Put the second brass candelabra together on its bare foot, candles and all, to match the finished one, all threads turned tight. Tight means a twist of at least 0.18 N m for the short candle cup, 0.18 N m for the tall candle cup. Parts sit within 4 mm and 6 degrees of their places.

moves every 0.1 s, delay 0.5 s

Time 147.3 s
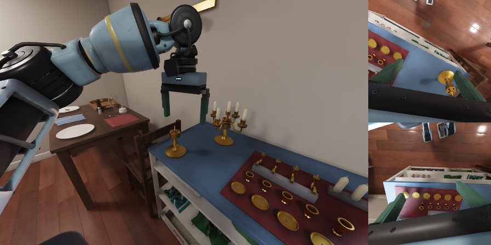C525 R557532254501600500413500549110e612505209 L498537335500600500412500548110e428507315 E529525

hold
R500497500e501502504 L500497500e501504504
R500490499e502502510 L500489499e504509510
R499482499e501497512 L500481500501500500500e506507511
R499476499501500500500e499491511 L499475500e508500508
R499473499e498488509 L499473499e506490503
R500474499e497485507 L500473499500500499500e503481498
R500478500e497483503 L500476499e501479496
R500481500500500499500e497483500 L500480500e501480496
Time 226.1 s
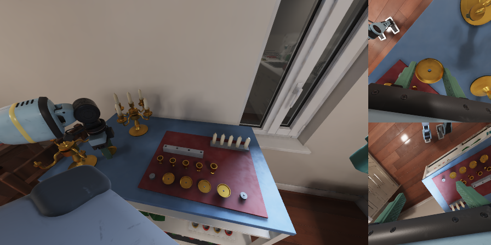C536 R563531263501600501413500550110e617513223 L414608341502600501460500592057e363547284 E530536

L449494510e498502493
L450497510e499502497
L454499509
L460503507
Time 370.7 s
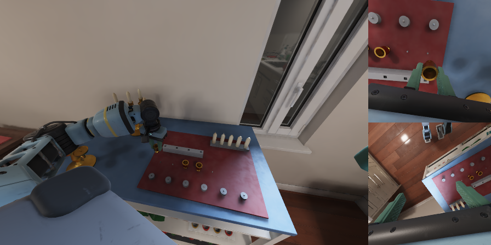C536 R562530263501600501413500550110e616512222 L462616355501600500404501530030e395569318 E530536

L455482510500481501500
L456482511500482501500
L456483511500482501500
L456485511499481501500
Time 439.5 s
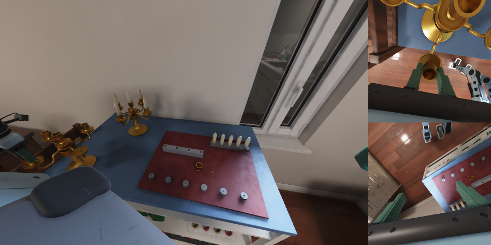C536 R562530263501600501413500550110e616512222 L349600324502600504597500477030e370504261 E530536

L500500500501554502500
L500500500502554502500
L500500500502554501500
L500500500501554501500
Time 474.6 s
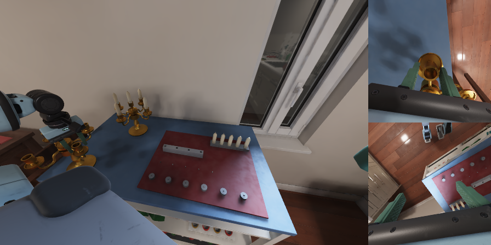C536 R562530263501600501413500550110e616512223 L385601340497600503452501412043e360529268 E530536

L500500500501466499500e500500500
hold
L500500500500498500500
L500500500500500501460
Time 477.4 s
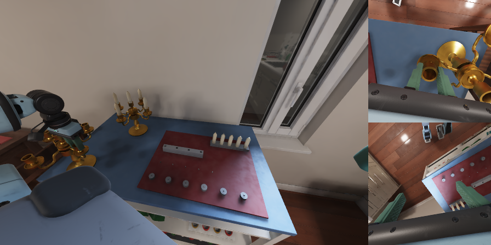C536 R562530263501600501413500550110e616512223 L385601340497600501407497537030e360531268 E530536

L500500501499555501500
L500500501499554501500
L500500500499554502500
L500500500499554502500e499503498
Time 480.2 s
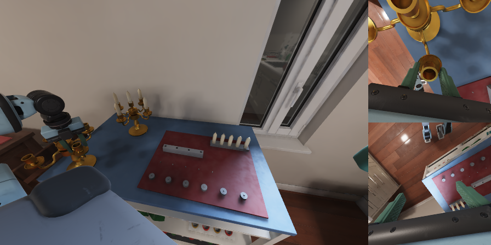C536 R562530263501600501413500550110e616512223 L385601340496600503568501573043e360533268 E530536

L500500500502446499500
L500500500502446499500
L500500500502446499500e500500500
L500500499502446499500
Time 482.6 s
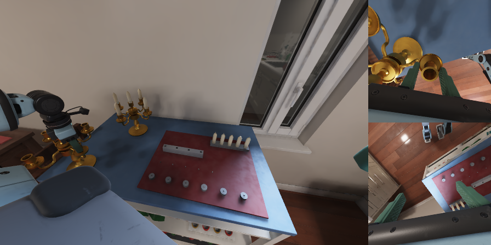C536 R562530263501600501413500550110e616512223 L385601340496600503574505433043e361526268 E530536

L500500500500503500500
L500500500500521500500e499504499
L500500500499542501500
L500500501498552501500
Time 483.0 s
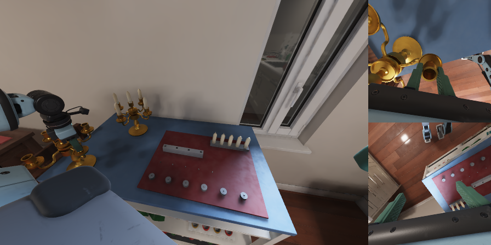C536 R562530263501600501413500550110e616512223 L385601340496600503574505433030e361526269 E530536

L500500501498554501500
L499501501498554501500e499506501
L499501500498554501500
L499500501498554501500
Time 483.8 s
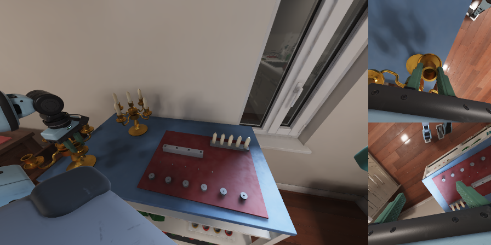C536 R562530263501600501413500550110e616512223 L385601340497600503480502402030e361528268 E530536

L499500501499554501500e499503499
L499500501499554501500
L500500501499554502500
L500501501499554502500
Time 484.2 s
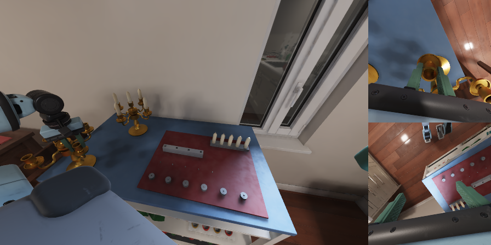C536 R562530263501600501413500550110e616512223 L385601340497600502414499448030e360530268 E530536

L500500501498555502500e499504500
L500500501498555502500
L500500501499554501500
L500500501499554501500
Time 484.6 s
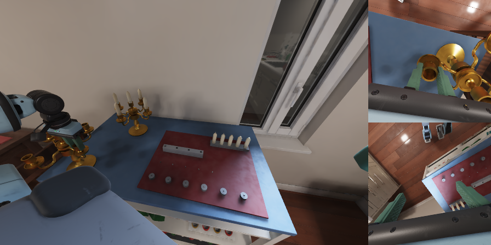C536 R562530263501600501413500550110e616512223 L385601340497600501404497527030e360531268 E530536

L500500501499554502500e499504499
L500500501499555502500
L500500500499555501500
L500500500499554501500
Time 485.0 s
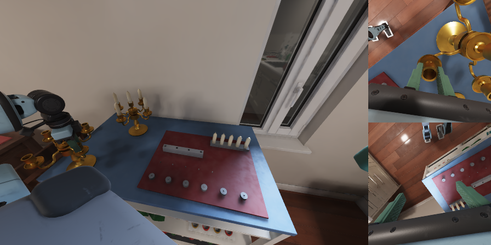C536 R562530263501600501413500550110e616512223 L385601340496600501455497589030e360532269 E530536

L500500500499554502500e499503498
L500500501499554502500
L500500501498554501500
L500500500498554501500
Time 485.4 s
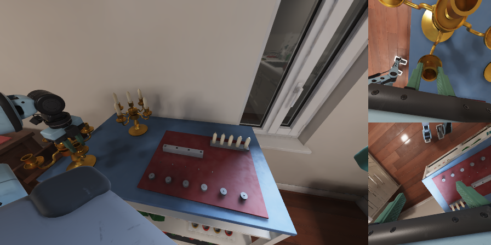C536 R562530263501600501413500550110e616512223 L385601340496600502535500594030e360533268 E530536

L500501500499552501500e499503498
L500501500499534501500
L500500501500513501500
hold
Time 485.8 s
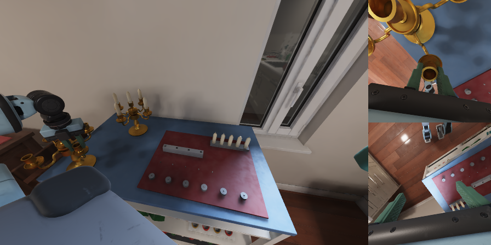C536 R562530263501600501413500550110e616512223 L385601340496600502592503539030e360534268 E530536

hold
L500500500501500501513
hold
hold
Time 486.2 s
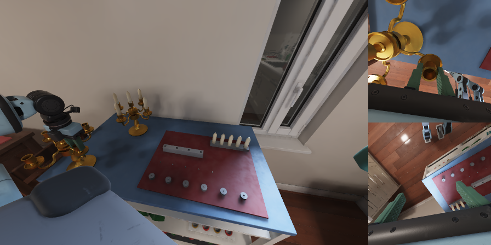C536 R562530263501600501413500550110e616512223 L385601340496600503598504479030e359534268 E530536

L499500500500500500500
L499500500500489500500
L500501500501468499500
L500500500502452499500
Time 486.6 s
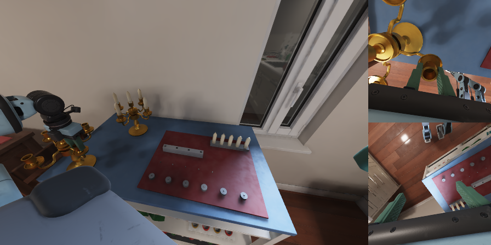C536 R562530263501600501413500550110e616512223 L385601340496600503598504478038e359534268 E530536

L500499500502446499500e500500500
L500500500502446499500
L500501500502446499500
L500500500502446500500
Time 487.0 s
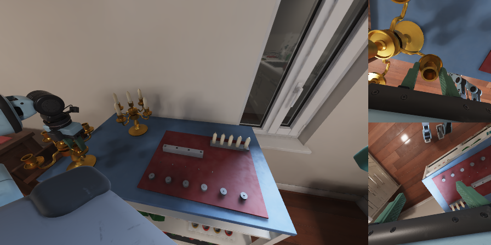C536 R562530263501600501413500550110e616512223 L385601340496600503600504492043e359534268 E530536

L500500500502446499500e500500500
L501500500502445499500
L500500500502445499500
L500500500502446499500e500499500
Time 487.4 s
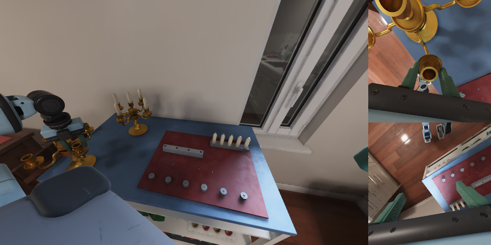C536 R562530263501600501413500550110e616512223 L385601340496600503575501566043e360533268 E530536

L500500500502446499500
L500500500502446499500
L500500500502446499500e500499500
L500500500502445500500
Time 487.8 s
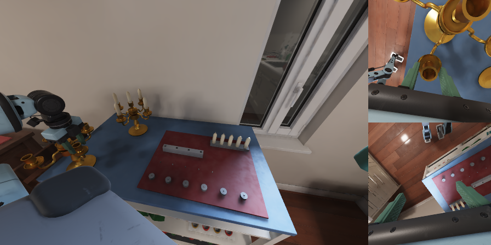C536 R562530263501600501413500550110e616512223 L385601340496600502502498600043e360532268 E530536

L500500500502445500500
L500500500502446499500e500499499
L500500500503446499500
L500500500502446499500
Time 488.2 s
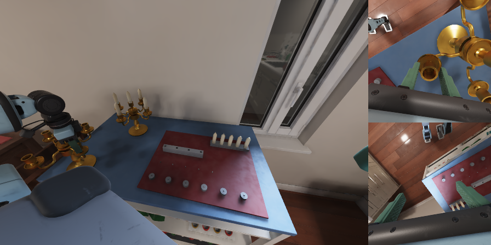C536 R562530263501600501413500550110e616512223 L385601340496600502429496570043e360531269 E530536

L500500500502446499500
L500500500503446499500e500499498
L500500500503446499500
L500500500502445499500
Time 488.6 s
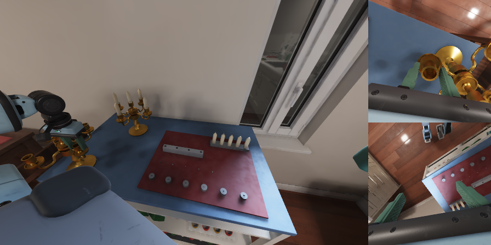C536 R562530263501600501413500550110e616512223 L385601340496600502400497495043e360531269 E530536

L500500500502445499500
L500500500502456499500e500499499
L500500500501478499500
hold
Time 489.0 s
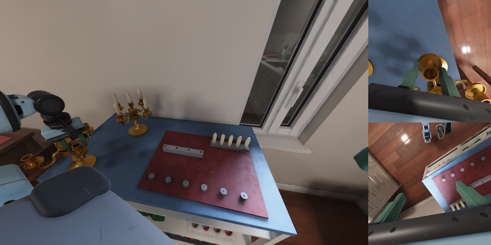C536 R562530263501600501413500550110e616512222 L385601340496600503436500423043e360530268 E530536

hold
L500500500500500500460
L500500500500500500460
L500500500500500500466
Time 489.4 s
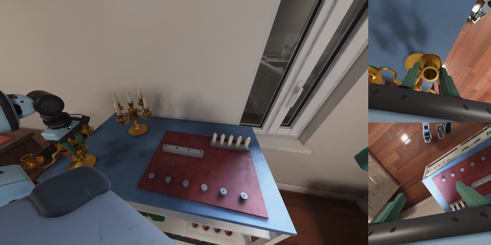C536 R562530263501600501413500550110e616512223 L385601340497600503500503400043e361528268 E530536

hold
L500500500500510500500
L500500500499530501500
L500500500499545501500
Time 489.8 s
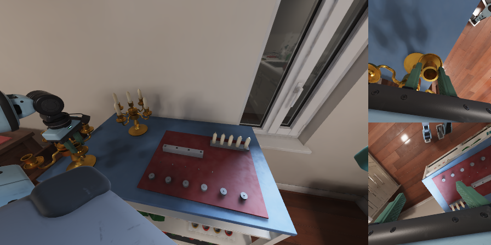C536 R562530263501600501413500550110e616512223 L385601340497600503502503400031e361529268 E530536

L500500501498551501500
L500500501498551501500e499505501
L500500500498551501500
L500500500498551501500
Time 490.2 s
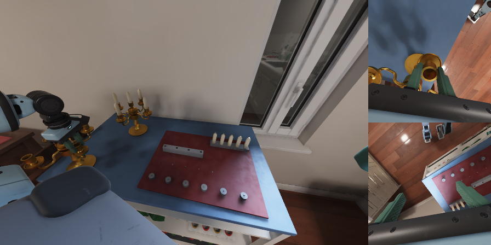C536 R562530263501600501413500550110e616512223 L385601340497600503490502401030e361528268 E530536

L500500500498551501500e499504500
L500500500498551501500
L500500500498551501500
L500500500498551501500
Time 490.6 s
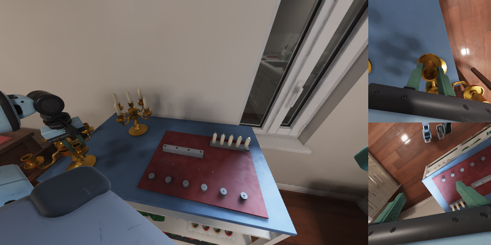C536 R562530263501600501413500550110e616512223 L385601340497600502424499435030e360529268 E530536

L500500500499551502500e499504499
L500500501499551502500
L500500501498551501500
L500500501498551501500
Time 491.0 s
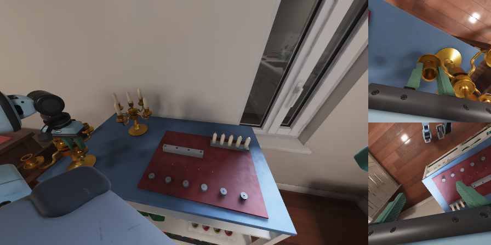C536 R562530263501600501413500550110e616512223 L385601340497600502400497506030e360531268 E530536

L500500501499551502500
L499500501499551502500e499503499
L499500501499551501500
L499500501499551501500
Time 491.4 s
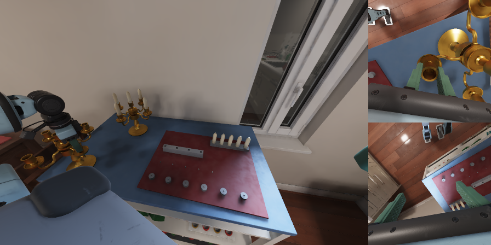C536 R562530263501600501413500550110e616512223 L385601340497600502433497574030e360532268 E530536

L500500500499551502500
L500500501499548502500e499503499
L500500501499541501500
L500500501499533501500
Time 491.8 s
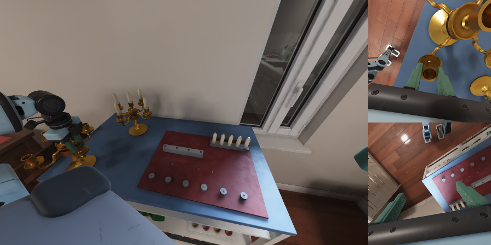C536 R562530263501600501413500550110e616512223 L385601340496600502504499600030e360532269 E530536

L500500501499526501500
L500500501500519501500
L500500501500514500500
L501500500500509500500
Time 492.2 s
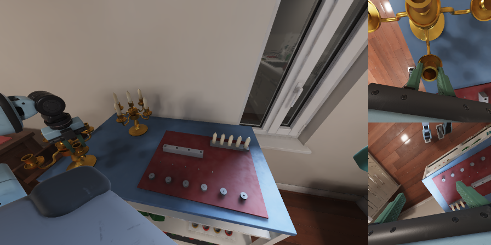C536 R562530263501600501413500550110e616512223 L385602340496600502570501572030e360533268 E530536

L501500500500504500500
hold
hold
L500500500499505500500
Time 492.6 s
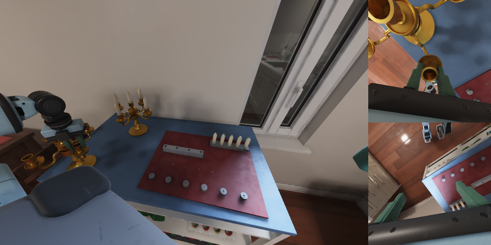C536 R562530263501600501413500550110e616512223 L385602340495600503590503544030e360533268 E530536

L500500500499509500500
L500500500500507500500
hold
hold
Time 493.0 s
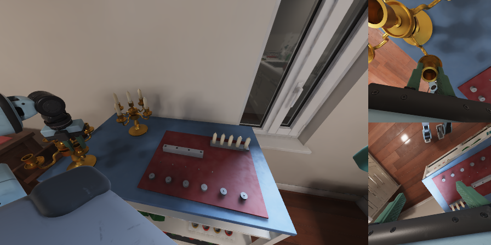C536 R562530263501600501413500550110e616512223 L385602340495600503592503538030e360533268 E530536

L501500500500501500514
hold
hold
L500500500500501500500
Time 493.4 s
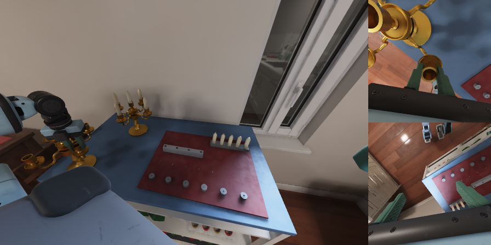C536 R562530263501600501413500550110e616512223 L385601340495600503595503531030e360533268 E530536

L499498500
L500488500
L502478501500499500492e499502497
L510476503500497499500
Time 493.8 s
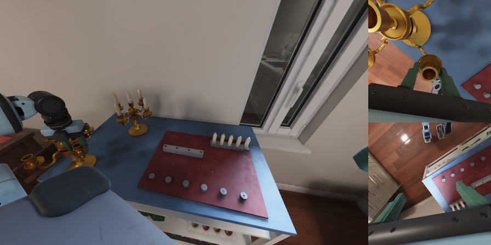C536 R562530263501600501413500550110e616512223 L385601340496600503595503531044e360533268 E530536

L522480507501493498500
L536488511502490497500
L546497514502487496500
L548502515502485496500
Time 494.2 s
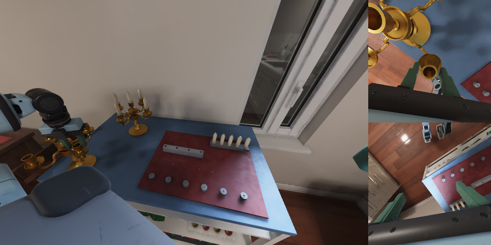C536 R562530263501600501413500550110e616512223 L385598340496600503595503530044e360533268 E530536

L546505514502485495500
L546507514502484494500
L549507514502483494500
L551508515501483494500
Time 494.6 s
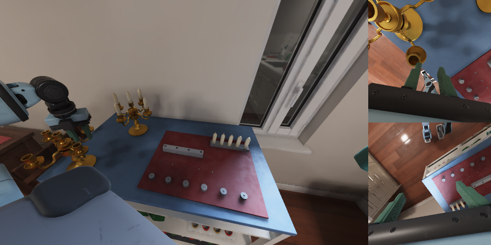C536 R562530263501600501413500550110e616512223 L397590344499600505591499541036e360535272 E530536

L552509516501483493500
L552509516501483493500
L552508516501483494500
L552508516500483494500
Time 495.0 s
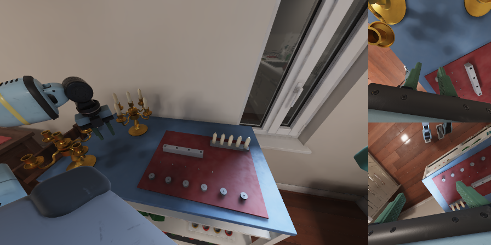C536 R562530263501600501413500550110e616512223 L418593350505600508578491562036e364540286 E530536

L553509516500483493500e532517531
L553509516500483493500
L552508515500484493500
L552509515500484492500
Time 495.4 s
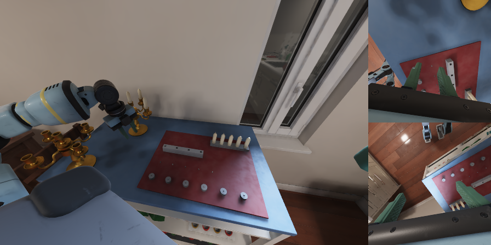C536 R562530263501600501413500550110e616512223 L441596357512599511559484579036e373549301 E530536

L552508516499484492500
L552508516499484492500
L553508516499484492500
L553509515498484492500
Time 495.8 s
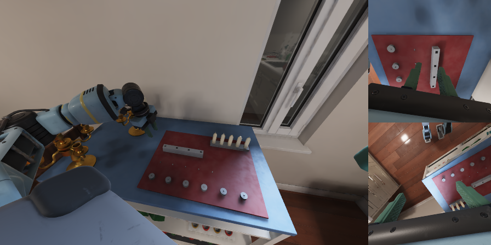C536 R562530263501600501413500550110e616512223 L464600364519597515535480592036e387558315 E530536

L552508515498484492500
L552508516498484492500e543507510
L552508516498484492500
L552508516497485492500
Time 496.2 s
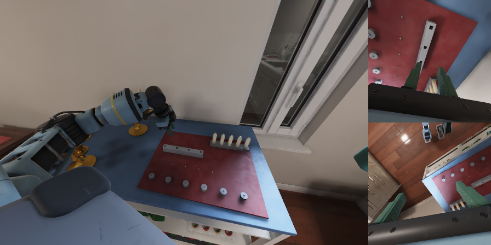C536 R562530263501600501413500550110e616512223 L487604371526595518509479597036e404565324 E530536

L552508516497485491500
L552508516497485491500
L550509516497485491500
L543511514497486492500
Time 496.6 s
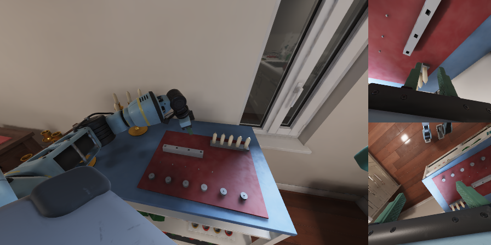C536 R562530263501600501413500550110e616512223 L510608378532592522483483597036e423569330 E530536

L533514511497489493500
L521516507499494495500
L511517504
L503512503
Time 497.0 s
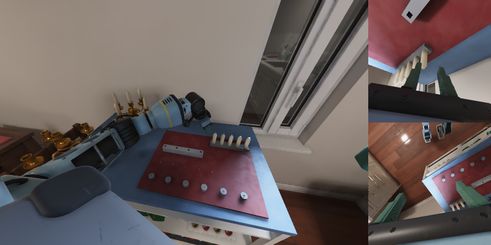C536 R562530263501600501413500550110e616512223 L533611385538589524459492591036e445572331 E530536

hold
hold
hold
L500508500500499499500
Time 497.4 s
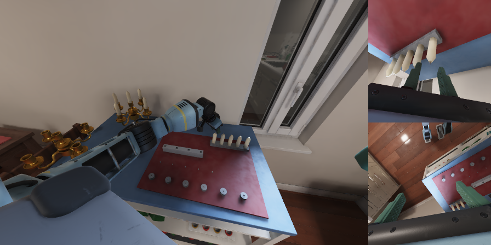C536 R562530263501600501413500550110e616512223 L546619389542587527447500585036e462574327 E530536

L500516499500498499500
L500519499
L501516500
L500515500
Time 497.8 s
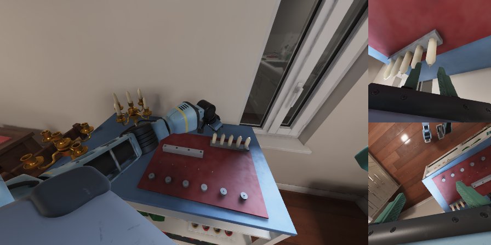C536 R562530263501600501413500550110e616512223 L547620389542586527447499585036e463574327 E530536

L500513500
L500507500
hold
L500500500
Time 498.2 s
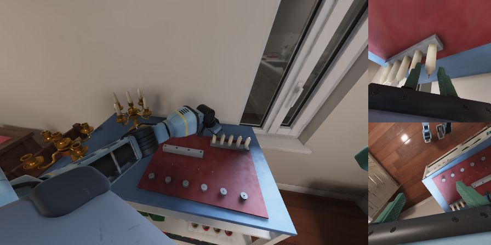C536 R562530263501600501413500550110e616512222 L547626389543586528446500584036e463577326 E530536

L500500500500500500465
hold
hold
hold
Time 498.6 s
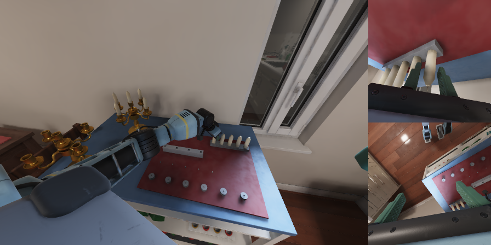C536 R562530263501600501413500550110e616512222 L547631389543586528446500584036e464579325 E530536

hold
hold
L500489500
L499477500e493489506
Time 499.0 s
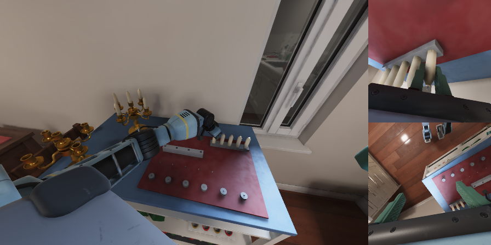C536 R562530263501600501413500550110e616512223 L547631389543586528446500584021e464579325 E530536

L499468500e493485507
L499466499e495486506
L500465499e496486505
L499466499e496485505
L495467499
L488469499500499500500
